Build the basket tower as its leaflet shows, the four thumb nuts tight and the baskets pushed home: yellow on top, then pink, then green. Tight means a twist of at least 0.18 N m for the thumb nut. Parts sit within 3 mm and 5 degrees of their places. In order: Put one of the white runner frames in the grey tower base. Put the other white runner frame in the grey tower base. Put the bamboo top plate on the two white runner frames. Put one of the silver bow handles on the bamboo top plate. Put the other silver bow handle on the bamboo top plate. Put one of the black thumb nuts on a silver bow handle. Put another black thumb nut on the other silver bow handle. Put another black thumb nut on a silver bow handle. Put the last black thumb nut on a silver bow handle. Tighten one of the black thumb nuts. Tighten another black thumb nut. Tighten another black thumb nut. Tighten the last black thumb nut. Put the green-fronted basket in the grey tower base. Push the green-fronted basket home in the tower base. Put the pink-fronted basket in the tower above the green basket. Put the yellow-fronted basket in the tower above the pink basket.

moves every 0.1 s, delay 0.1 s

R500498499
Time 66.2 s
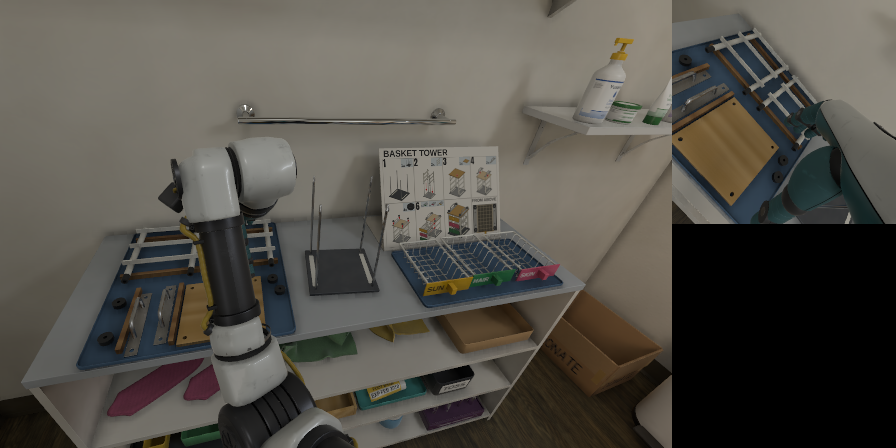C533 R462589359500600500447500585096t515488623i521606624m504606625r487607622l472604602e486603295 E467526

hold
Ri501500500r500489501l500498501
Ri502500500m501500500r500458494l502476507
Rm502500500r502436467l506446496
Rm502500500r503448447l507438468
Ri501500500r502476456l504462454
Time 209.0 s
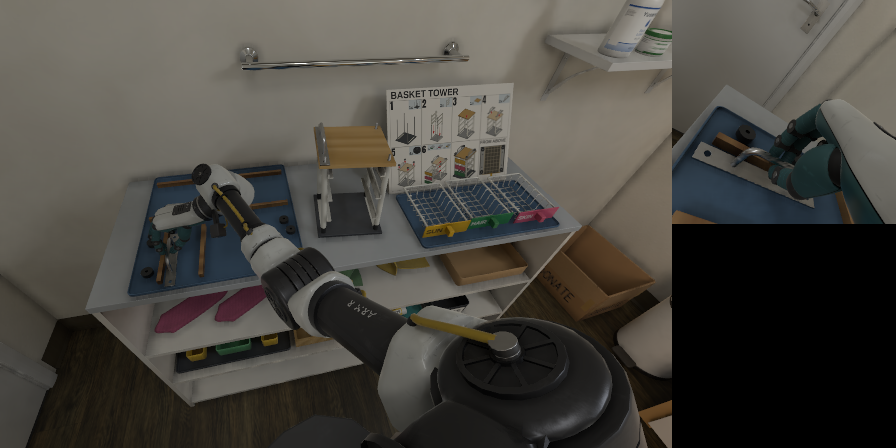C546 R405647368461592489410460484004t515536625i524555626m506555626r490541566l478539560e489602314 E457543

Rt500507498i499498499m500497499r500500499l501500499
Rt501512496i499498498m500494498r500500497l501500497
Rt501513496i499497498m500494497
Rt501509497i499496498r500500497l501500497
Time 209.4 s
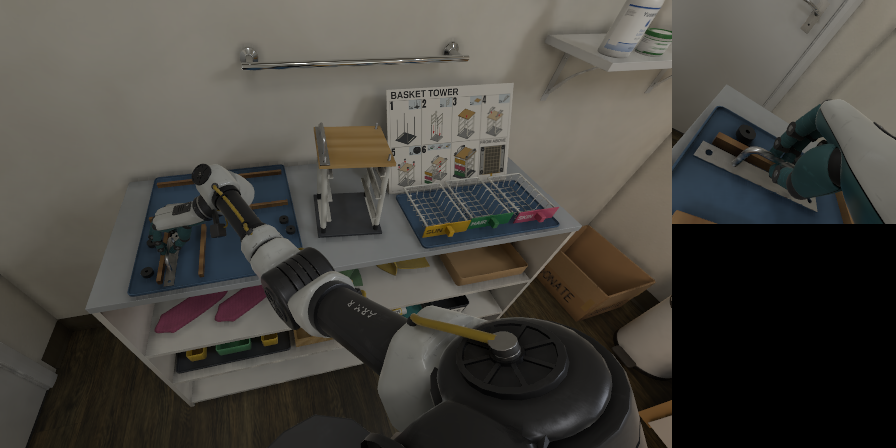C546 R405647368461592489410460484000t515540624i523553625m506552625r490540565l479539559e489602314 E457543

Rt500506498i499495498m500496498r500500497l501500497
Rt501507498i499496499
Rr500500497l500500498
Rr500500497l500500498
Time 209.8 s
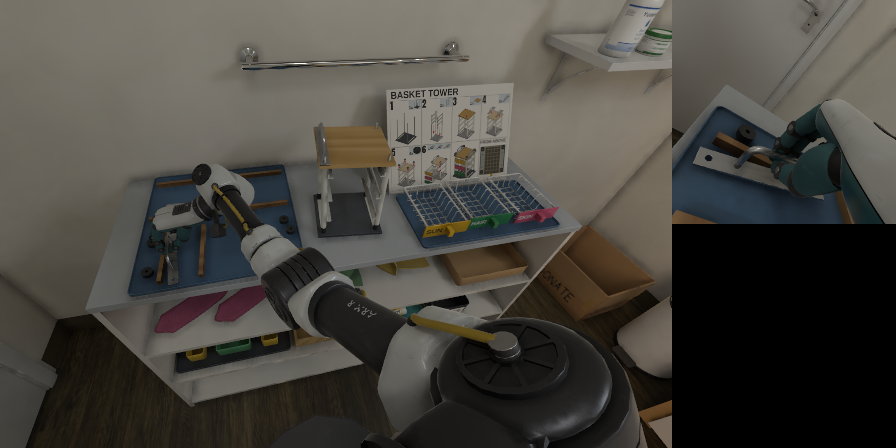C546 R405647368461592489410460484000t515543623i523552624m507550624r490540562l479539555e489602314 E457543

Rl500500498
Rr500501497l500501498
R500496498
R501493496
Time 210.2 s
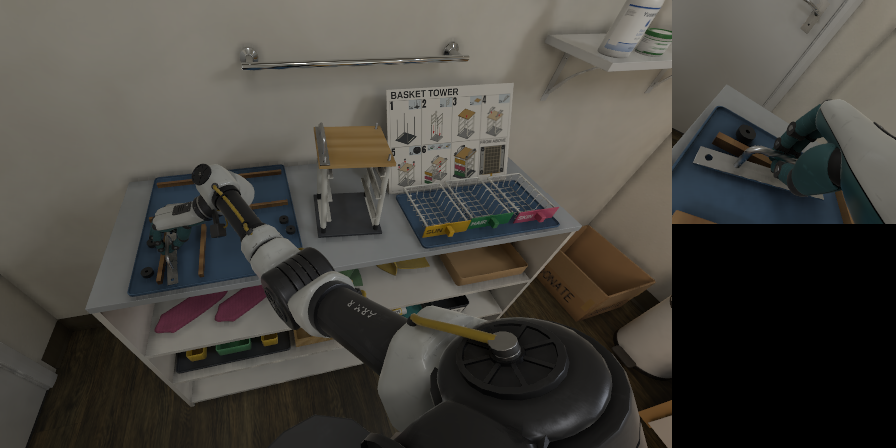C546 R405647368461592489410460484000t516543623i523552625m507551624r490540559l479539553e489602314 E457543

R502486494r500501499l500501499
R504479492500499500500
R508471494499499500500r500501499l500501499
R515467499498498499500r499501499
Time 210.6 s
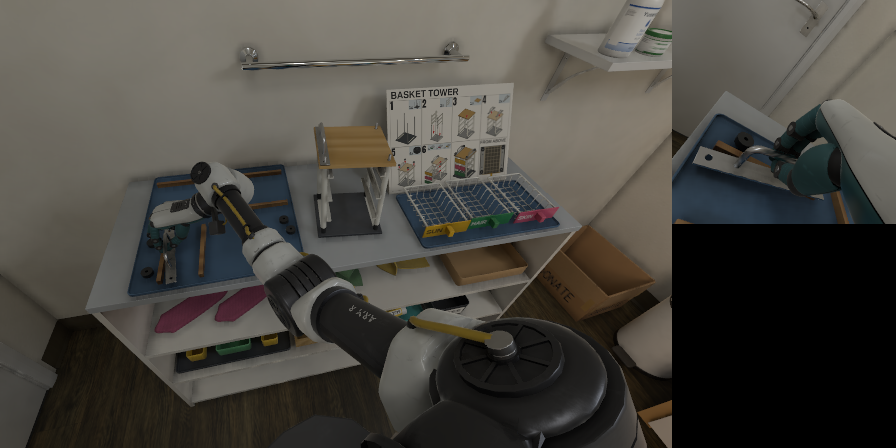C546 R406642366461592489410460484000t516543623i523552625m507551624r490542557l478541551e491605312 E457543

R522464505498498499500l500501500
R530462510498497498500r500501499
R535461513497497498500
R537460515497497498500
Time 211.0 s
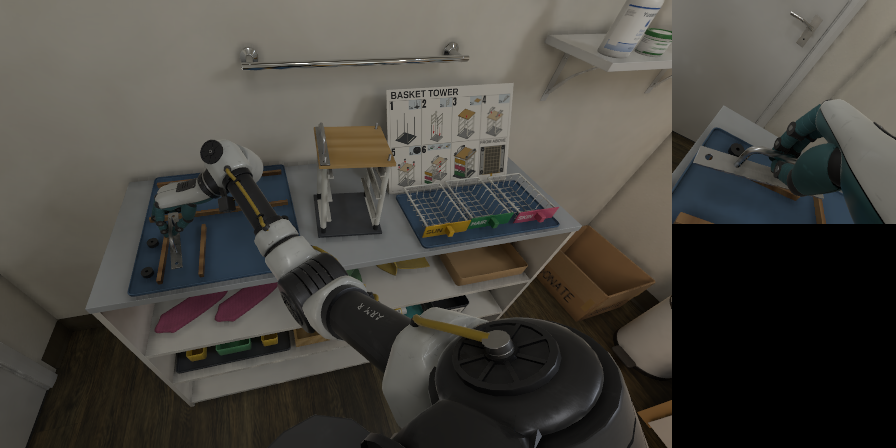C546 R415629368463592486410461483000t516543623i523552625m507551624r490542556l478542551e496605316 E457543

R538460514498497498500
R538461512498497498500
R537462511498497499500
R538461510499498499500
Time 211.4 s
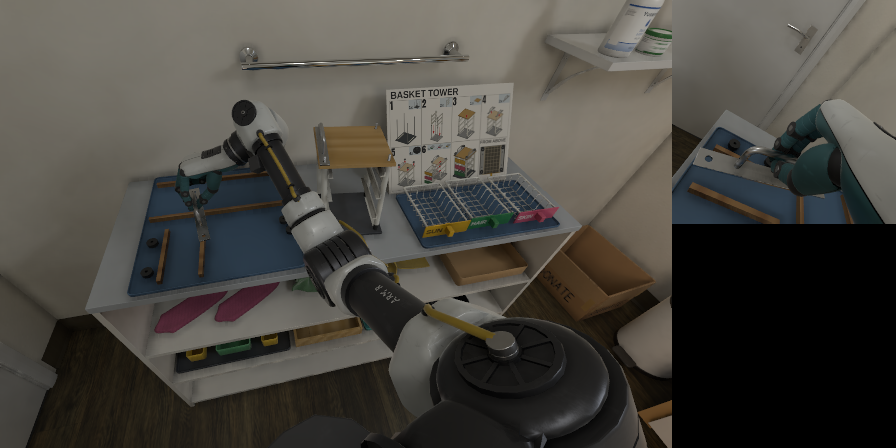C546 R430613374466592482409463480000t516543623i523552625m507551624r490543556l478542551e505600324 E457543

R538461509499498499500
R539459507499498499500
R539459506
R540460504500499499500
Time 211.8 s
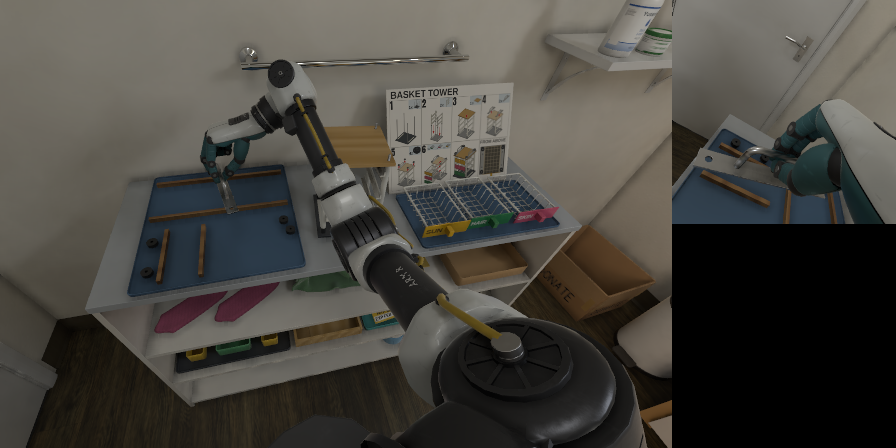C546 R446598378468592480410464478000t516543623i523552625m507551624r490543556l478542551e515594331 E457543

R540459503500499500500
R540459501500499500500
R538460500500499501500
R535463499
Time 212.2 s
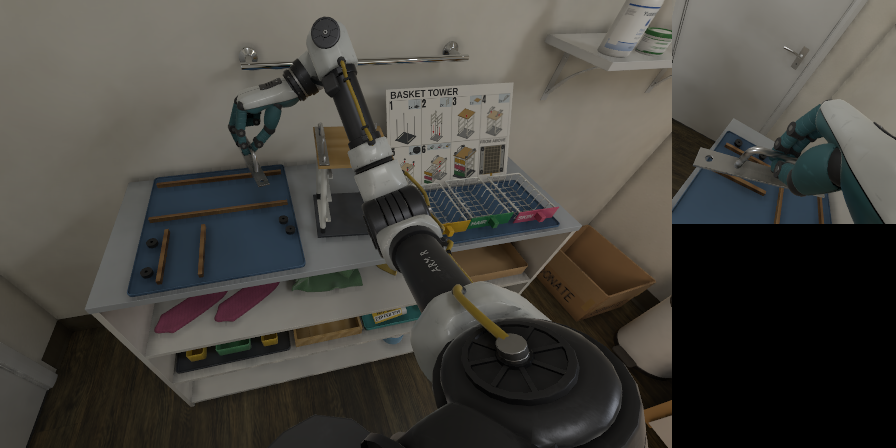C546 R462582380468593479410464477000t516543623i523552625m507551624r490543556l478542551e527586336 E457543

R527471498
R518479497
R510488497500499500500
R504493498
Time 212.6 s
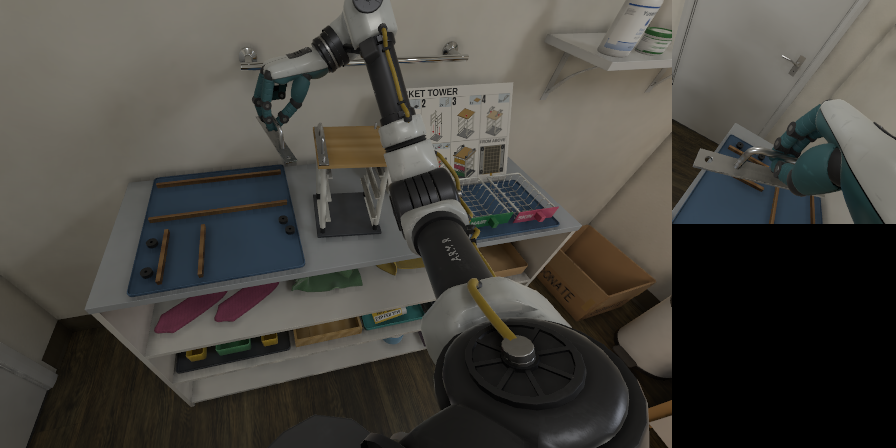C546 R473570380468592479410463477000t516543623i523552625m507551624r490543556l478542551e535580338 E457543

hold
hold
hold
hold
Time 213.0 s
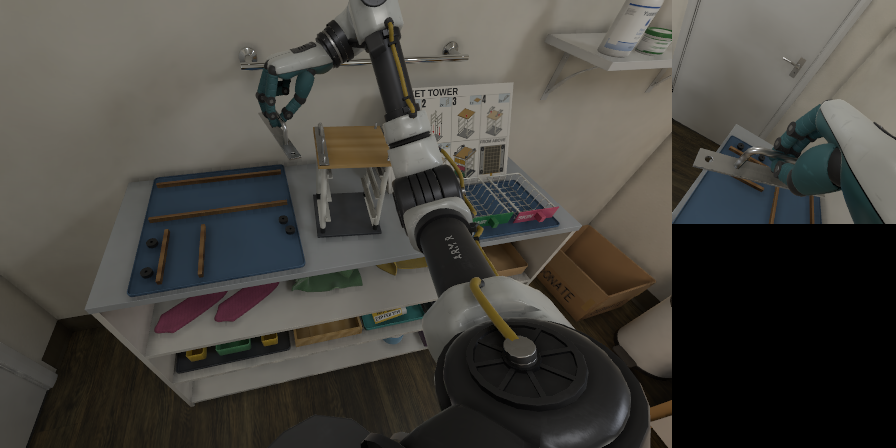C546 R475569380467592479410463476000t516543623i523552625m507551624r490543556l478542551e536579339 E457543

B500500499
B504499493
B513498483
B522498472
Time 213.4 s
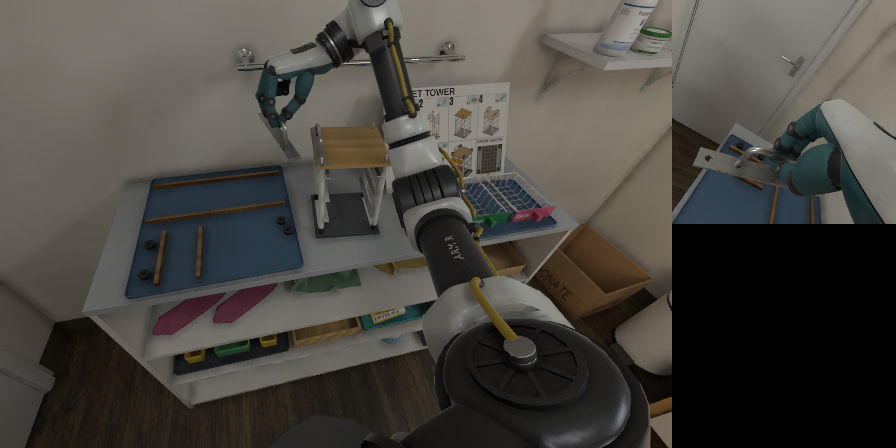C546 R474568380467592479410463476000t516543623i523552625m507551624r490543556l478542551e535579339 E457543

B530497462
B537496454
B541495448
B542494445
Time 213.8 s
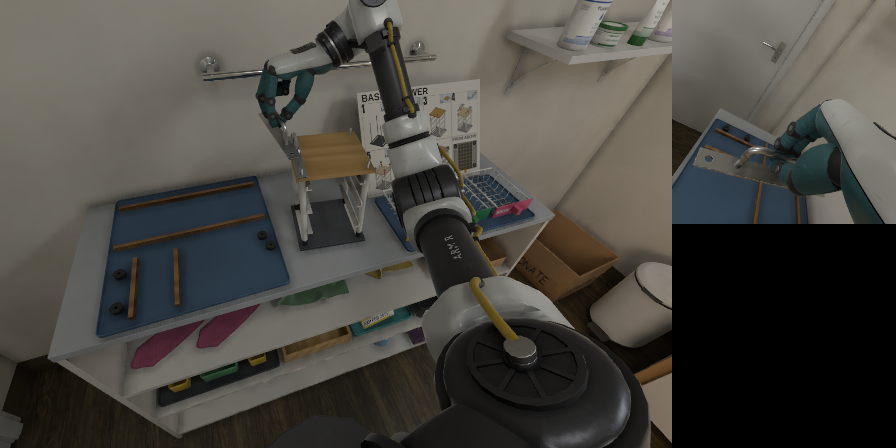C546 R475569380468592479410463476000t516543623i523552625m507551624r490543556l478542551e535579338 E457543

B543494444
B541495448
B537496452
B530496460
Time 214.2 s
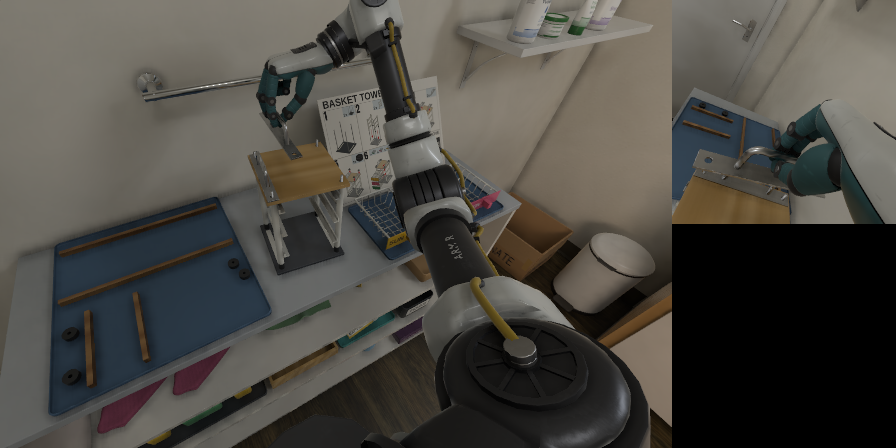C546 R475569380468592479410463476000t516543623i523552625m507551624r490543556l478542551e536579337 E457543

B522497471
B514499482
B506500493
hold
